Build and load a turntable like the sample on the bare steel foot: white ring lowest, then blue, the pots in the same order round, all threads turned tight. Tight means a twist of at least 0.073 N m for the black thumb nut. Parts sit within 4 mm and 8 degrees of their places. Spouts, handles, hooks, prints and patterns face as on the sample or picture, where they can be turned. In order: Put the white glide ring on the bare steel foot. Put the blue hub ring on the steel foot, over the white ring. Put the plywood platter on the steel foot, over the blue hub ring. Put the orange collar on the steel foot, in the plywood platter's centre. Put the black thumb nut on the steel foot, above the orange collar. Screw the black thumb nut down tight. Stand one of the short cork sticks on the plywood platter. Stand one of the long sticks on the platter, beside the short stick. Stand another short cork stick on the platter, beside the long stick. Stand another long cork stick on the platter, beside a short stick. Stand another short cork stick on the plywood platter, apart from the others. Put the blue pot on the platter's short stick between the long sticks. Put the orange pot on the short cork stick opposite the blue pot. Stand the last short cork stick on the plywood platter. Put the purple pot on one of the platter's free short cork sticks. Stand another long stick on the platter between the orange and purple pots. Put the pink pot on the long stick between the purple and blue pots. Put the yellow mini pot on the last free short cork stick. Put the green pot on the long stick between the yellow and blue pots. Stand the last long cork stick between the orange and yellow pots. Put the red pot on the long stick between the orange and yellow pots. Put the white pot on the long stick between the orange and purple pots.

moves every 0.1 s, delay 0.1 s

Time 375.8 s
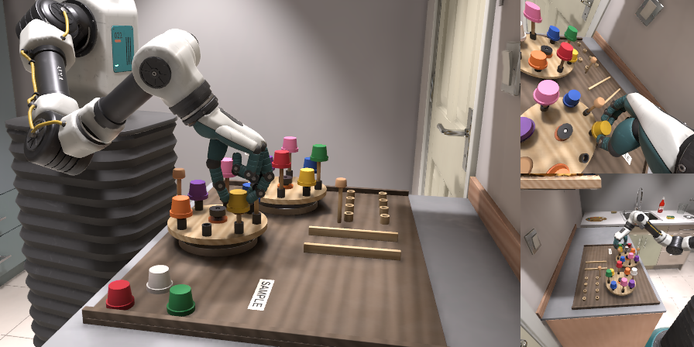C516 R494563440500600500599500514024t515525624i523565625m506564625r490542558l479541552e413550477

R500506501
R499503501
Rt500505499i500499500
Rt500502500m500499500
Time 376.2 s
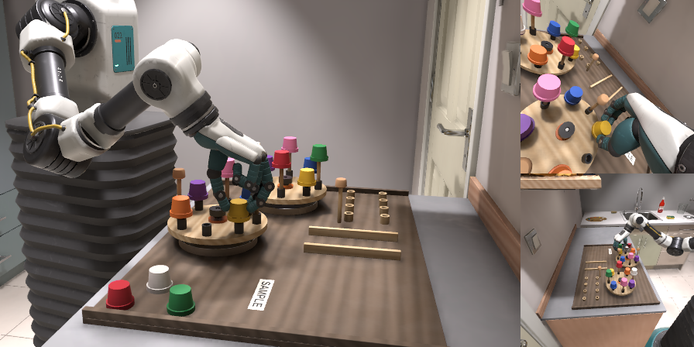C516 R494565440500600500599500514024t515525624i523565625m506564625r490542558l479541552e413550477

R500497502t500499500i500501500m500501500
Rt500497500i500503500m500503500
Rt500495500i500506500m500505500
Rt500494500i500508500m500510500r500500502l500498502
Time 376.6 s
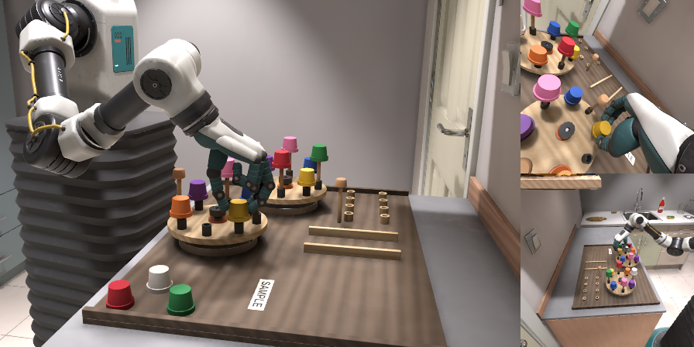C516 R494565440500600500599500514030t515522624i523568625m506567625r490542558l479541552e413550477

R499498501t500497500m500508500r500500504l501498503
Rm500504500r500499504l501498503
R499497501r500500503l500499505
R498493498500501500500
